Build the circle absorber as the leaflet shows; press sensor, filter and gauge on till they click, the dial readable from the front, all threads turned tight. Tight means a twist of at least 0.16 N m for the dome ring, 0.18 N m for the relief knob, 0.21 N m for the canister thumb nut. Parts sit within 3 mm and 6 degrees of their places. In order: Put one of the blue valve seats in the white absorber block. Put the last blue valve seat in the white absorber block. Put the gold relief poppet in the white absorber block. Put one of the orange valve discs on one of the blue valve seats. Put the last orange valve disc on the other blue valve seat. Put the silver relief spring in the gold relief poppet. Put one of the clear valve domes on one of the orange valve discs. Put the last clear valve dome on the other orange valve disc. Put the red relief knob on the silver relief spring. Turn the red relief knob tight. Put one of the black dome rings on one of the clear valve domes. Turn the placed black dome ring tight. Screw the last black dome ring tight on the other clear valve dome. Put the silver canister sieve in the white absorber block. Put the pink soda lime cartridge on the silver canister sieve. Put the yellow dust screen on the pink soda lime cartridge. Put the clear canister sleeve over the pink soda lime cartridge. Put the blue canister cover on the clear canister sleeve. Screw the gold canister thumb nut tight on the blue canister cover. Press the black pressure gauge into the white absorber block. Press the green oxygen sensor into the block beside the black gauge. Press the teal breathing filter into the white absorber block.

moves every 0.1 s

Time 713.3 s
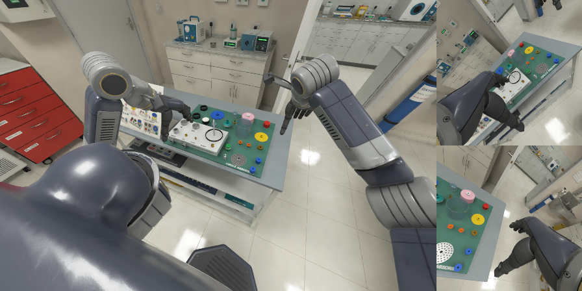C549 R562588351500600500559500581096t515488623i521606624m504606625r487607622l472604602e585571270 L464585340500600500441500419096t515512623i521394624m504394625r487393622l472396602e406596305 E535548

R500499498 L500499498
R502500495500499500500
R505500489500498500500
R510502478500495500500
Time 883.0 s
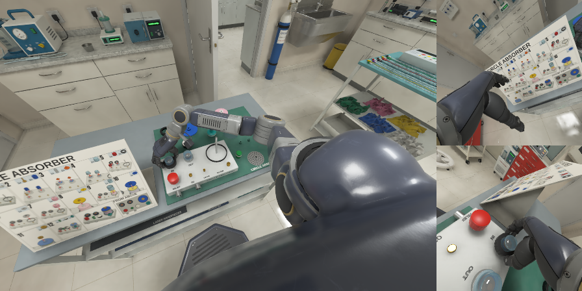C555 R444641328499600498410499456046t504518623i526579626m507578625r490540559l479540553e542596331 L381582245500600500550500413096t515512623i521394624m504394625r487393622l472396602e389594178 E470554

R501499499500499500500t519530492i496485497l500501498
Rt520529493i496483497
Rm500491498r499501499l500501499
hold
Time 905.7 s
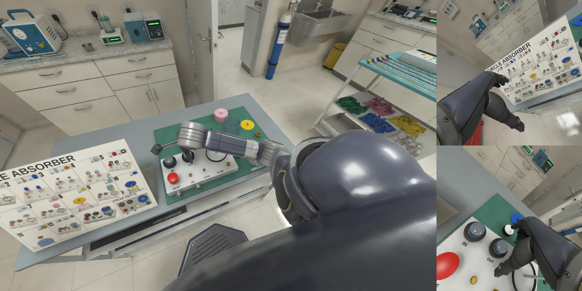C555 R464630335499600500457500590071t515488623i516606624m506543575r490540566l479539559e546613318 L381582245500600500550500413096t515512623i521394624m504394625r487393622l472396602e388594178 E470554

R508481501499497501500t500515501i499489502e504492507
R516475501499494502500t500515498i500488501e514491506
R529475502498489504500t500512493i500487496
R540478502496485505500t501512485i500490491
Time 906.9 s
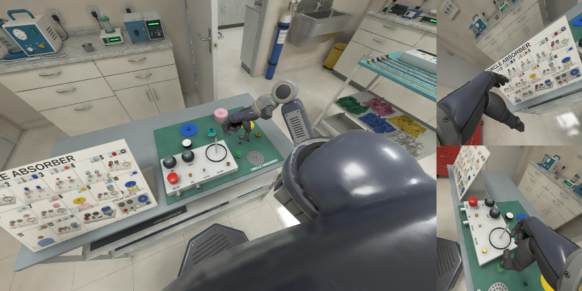C555 R516614338488596474408499538018t517523606i517569608m506543574r490540566l479539559e580614295 L381582245500600500550500413096t515512623i521394624m504394625r487393622l472396602e388594178 E470554

R548519503492479502500t499499500i500499500e523484493
R546522504493480501500t500505499i501493498m500500498r500500499l500501499e525477497
R541526503494483501500t500502500i500498500m500500499r500500501l500501500e523476498
R534529502495487500500t501507498i501495498m500500498r500500498l500501499e518479499
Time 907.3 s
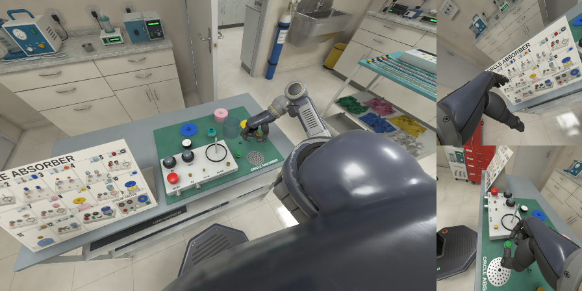C555 R535625339495592462401499512013t517526606i518565607m506543573r490540566l479539559e590605292 L381582245500600500550500413096t515512623i521394624m504394625r487393622l472396602e388594178 E470554

R524529502497490500500t500499501i499504501m500500501r500500501l500500501e511485500
R516527501498493500500e504494501
R510526500499496499500t500497501e499502500
R507525500499497499500
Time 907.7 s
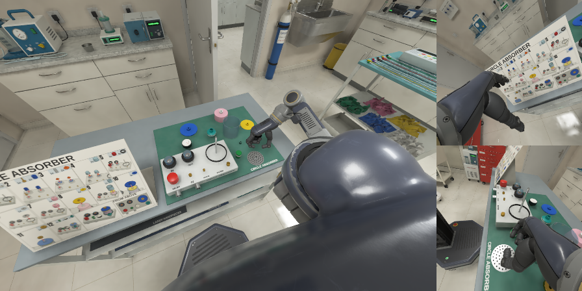C555 R542635340498591458400500504015t517526607i517569608m506543574r490540566l479539560e593602292 L381582245500600500550500413096t515512623i521394624m504394625r487393622l472396602e388594178 E470554

R505524500500497500500
R504525499500498500500
R503526499
R502525499
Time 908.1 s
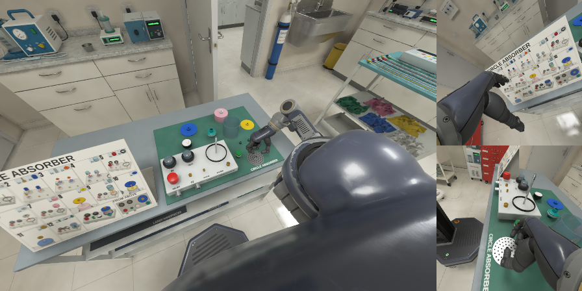C555 R544648340499591458400500501016t517525606i517569608m506543574r490540566l479539560e591605292 L381582245500600500550500413096t515512623i521394624m504394625r487393622l472396602e388594178 E470554

R500519499
R500512500e499500501
R500506500
hold
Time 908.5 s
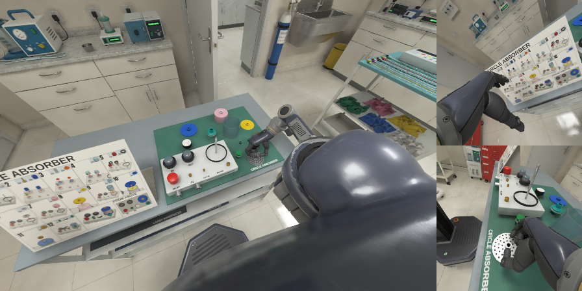C555 R544653340499591458400500501016t517525606i517569608m506543574r490540566l479539560e590606291 L381582245500600500550500413096t515512623i521394624m504394625r487393622l472396602e388594178 E470554

hold
R501499499
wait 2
R500503499500499500500t500501500i500498500
R500507499t500503499i500497499m500500498r500500497l500500498
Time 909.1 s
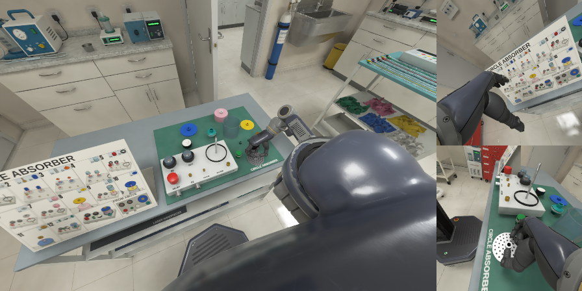C555 R544654340500591458400500500015t517526606i517568608m506543574r490540566l479539560e589607291 L381582245500600500550500413096t515512623i521394624m504394625r487393622l472396602e388594178 E470554

R500508499t500501500i500499500m500500501r500500499l501500500
R500508499t500503499i500498499m500500499r500500498l500500499
R500506499t500503500i500496500m500500501r500500502l500500501
R500503500
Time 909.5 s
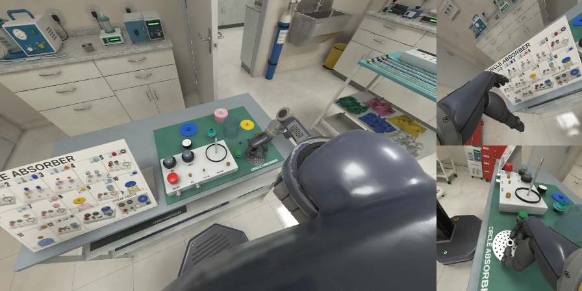C555 R544657340500591458400500500010t517529606i518565607m506543573r490540565l479539559e589608291 L381582245500600500550500413096t515512623i521394624m504394625r487393622l472396602e388594178 E470554

Rt500503501i500496501
Ri500495500
Rt501502500i501495500
Rt500498500i500499500
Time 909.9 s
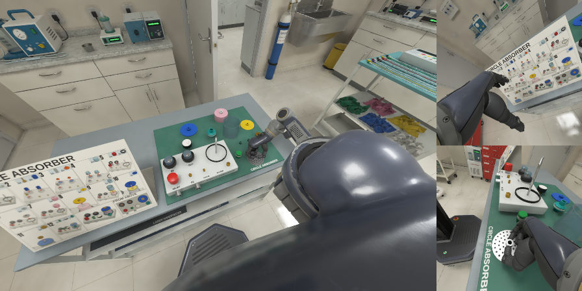C555 R544658340500591458400500500006t517531607i518561608m506543574r490540566l479539560e588608292 L381582245500600500550500413096t515512623i521394624m504394625r487393622l472396602e388594178 E470554

Rt500501499i500498499m500501499r500500498l500500499
Ri500498498m500500497r500500497l501500497
Rt501504498i501497498m500500497r500500497
Ri501496499m500500497r500500497l501500497
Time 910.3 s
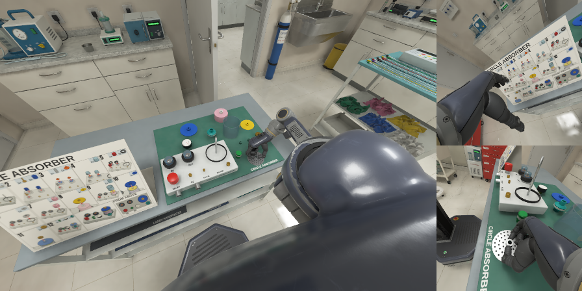C555 R544658340500591458400500500005t518532606i518561608m506543571r490540563l479539557e588608291 L381582245500600500550500413096t515512623i521394624m504394625r487393622l472396602e388594178 E470554

R500498499t500503499m500500497r500500497
R500497499m500500497l500500498
R501492499m500500497r500501498l500501498
R500485499t500502499m500501498
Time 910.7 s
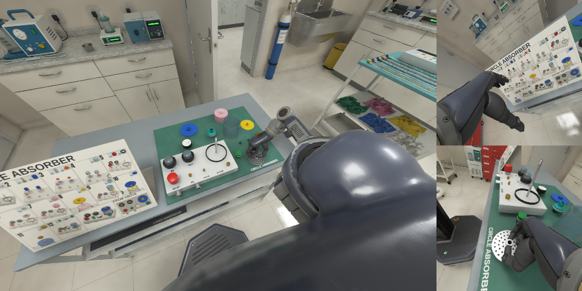C555 R544656340500591458400500500005t518532606i518561608m506543567r491540561l479540555e589607291 L381582245500600500550500413096t515512623i521394624m504394625r487393622l472396602e388594178 E470554

R496473499
R491462499i500496498r499501499e506490506
R482455500e505487512
R472453500e501488517
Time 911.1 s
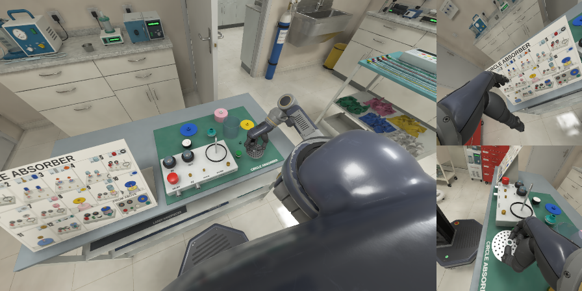C555 R538638340500591458400500500005t518532606i518561608m506544566r490541559l479540554e591603294 L381582245500600500550500413096t515512623i521394624m504394625r487393622l472396602e388594178 E470554

R463456500e496489522
R458460500e492489525
R454464500e488489528
R452468500e485489530
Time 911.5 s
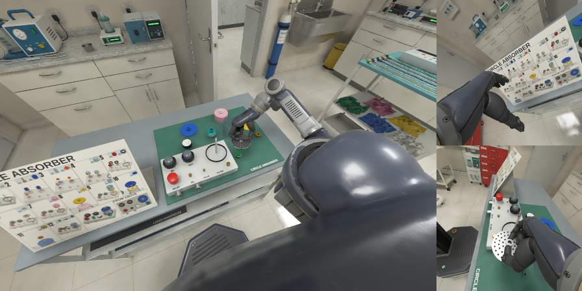C555 R519621341500591458400500500005t518532606i518561608m506544566r490541559l479540554e588599304 L381582245500600500550500413096t515512623i521394624m504394625r487393622l472396602e388594178 E470554

R450473501e481489531
R451479501e478490530
R458488500e480493524
R468496499
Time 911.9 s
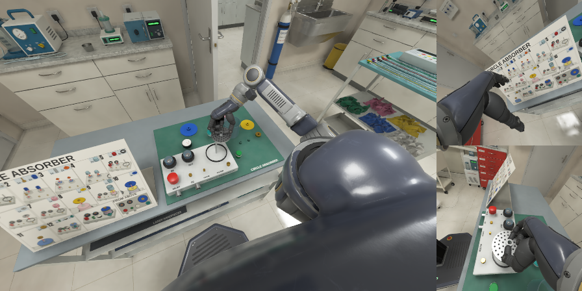C555 R499614341501591458400500500005t518532606i518561608m506544566r490541559l479540554e580594317 L381582245500600500550500413096t515512623i521394624m504394625r487393622l472396602e388594178 E470554

R482503499
R494507500
R499506499
R500504499
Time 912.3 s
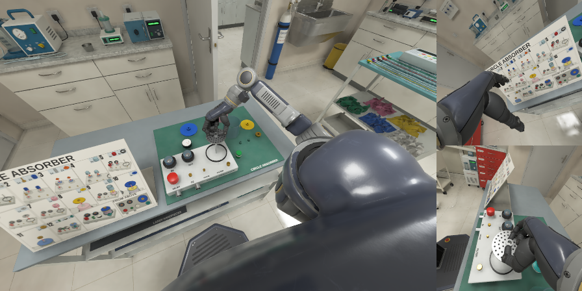C555 R495616341500591458400500500005t518532606i518561608m506544566r490541559l479540554e577595319 L381582245500600500550500413096t515512623i521394624m504394625r487393622l472396602e388593178 E470554

hold
hold
hold
R502501500
R502502501
